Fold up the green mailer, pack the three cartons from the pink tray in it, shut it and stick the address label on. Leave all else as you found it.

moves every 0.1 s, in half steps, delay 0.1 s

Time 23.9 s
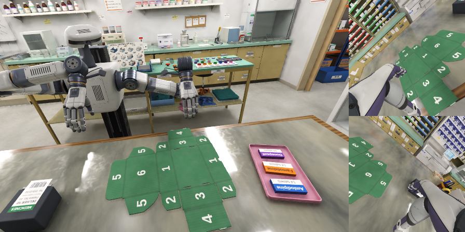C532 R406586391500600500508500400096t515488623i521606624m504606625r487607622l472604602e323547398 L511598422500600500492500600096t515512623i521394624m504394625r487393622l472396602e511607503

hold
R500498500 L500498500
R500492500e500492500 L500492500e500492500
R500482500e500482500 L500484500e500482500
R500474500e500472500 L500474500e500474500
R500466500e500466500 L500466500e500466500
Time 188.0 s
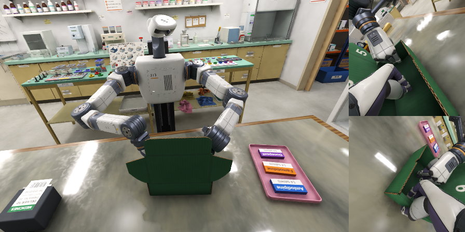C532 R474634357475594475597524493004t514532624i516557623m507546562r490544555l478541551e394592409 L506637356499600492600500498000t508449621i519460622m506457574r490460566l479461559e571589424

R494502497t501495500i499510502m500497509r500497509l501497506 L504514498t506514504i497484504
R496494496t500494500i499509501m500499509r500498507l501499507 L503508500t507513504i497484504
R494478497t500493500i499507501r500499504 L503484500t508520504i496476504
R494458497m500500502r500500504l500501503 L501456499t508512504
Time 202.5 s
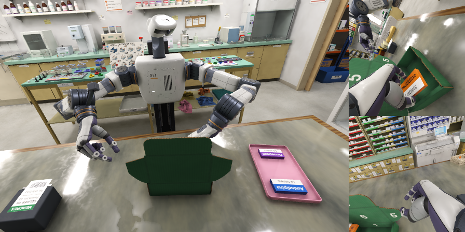C532 R449584338571567479472500404011t515528624i515565625m506544575r490540566l479539559e367588424 L512613355499594466600500498032t515485624i515422625m506455563r490458556l478458551e585579431

L392504500
L415502499
L445500500
L475500501
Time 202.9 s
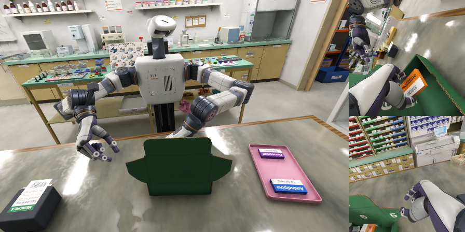C532 R449584338571567479472500404011t515528624i515565625m506544575r490540566l479539559e367589424 L495613356499594466600500498032t515485624i515422625m506455563r490458556l478458551e576579425

hold
hold
hold
L491520497500498500500
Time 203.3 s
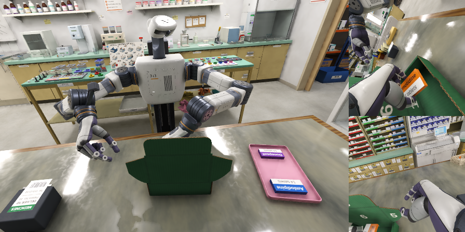C532 R449584338571567479472500404011t515528624i515565625m506544575r490540566l479539559e367589424 L494613356499594466600500498032t515485624i515422625m506455563r490458556l478458551e575579425

L483542498
L482566496
L486578495500498500500e490530499
L493582496t500488498r500499500
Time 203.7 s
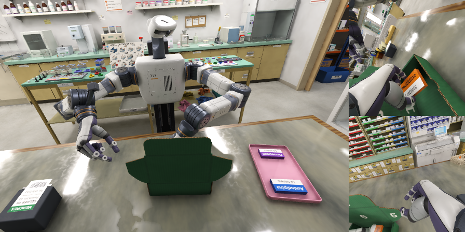C532 R449584338571567479472500404011t515528624i515565625m506544575r490540566l479539559e367589424 L491622355500594466600500499032t515485624i515422625m506455563r490458556l478458551e574583424

L497574497
L500554500
L500532500t500491499i501509499
L500514500t500497500i500503500
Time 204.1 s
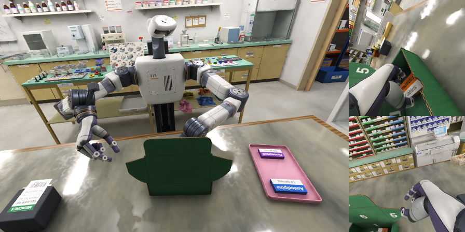C532 R449584338571567479472500404011t515528624i515565625m506544575r490540566l479539559e367588424 L490636355500594466600500500032t515485624i515422625m506455563r490457556l478458551e572589425

Lt500501500i500499500
L500500500t500503500i500497500
Lt500503500i500496500
hold
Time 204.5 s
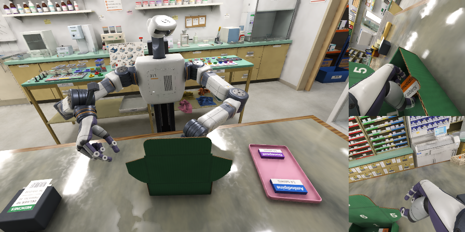C532 R449584338571567479472500404011t515528624i515565625m506544575r490540566l479539559e367588424 L490636355500594466600500500036t514488624i515419625m506455563r490457556l478458551e572590425

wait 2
L500498500t500502500
L503482500
L506460503t500503500i500498500m500501503r500501502l500501501
L511428503m500501506r500500504l501503503
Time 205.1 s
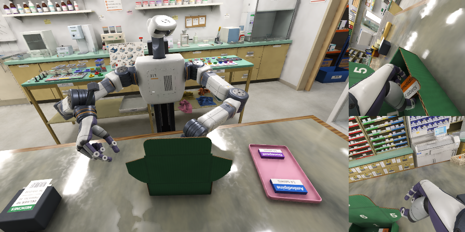C532 R449584338571567479472500404011t515528624i515565625m506544575r490540566l479539559e367588424 L490635355500594466600500500039t514490624i515417625m506455563r490457556l478458551e572589425

L517408505i500497500r500501504l501502505
L533404504m500500506r500503504l501501503e524448507
L551422505i500499500m500500506r500502504l500500502
L579452504r500501505l500500502
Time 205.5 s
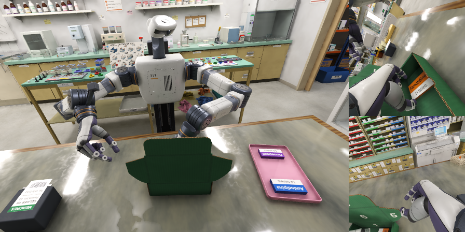C532 R449584338571567479472500404011t515528624i515565625m506544575r490540566l479539559e367588424 L495617355500594466600500500042t514492624i515414625m506456570r490459561l479461555e577580426

L601478505
L615492502m500500501r500500502
L617496502t501500500r500500501l501500502
L617498502e550496543
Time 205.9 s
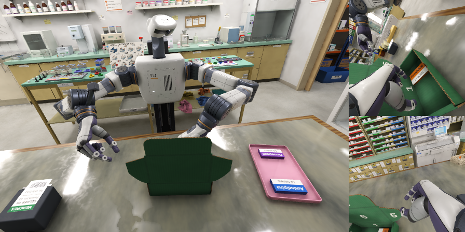C532 R449584338571567479472500404011t515528624i515565625m506544575r490540566l479539559e367588424 L515612356500594466600500500042t514492624i515414625m506457574r490460565l478461557e588580434

L617498502t500501500
L615496502l500500501
L610500500500496500500l500500501
L602502498501490499500
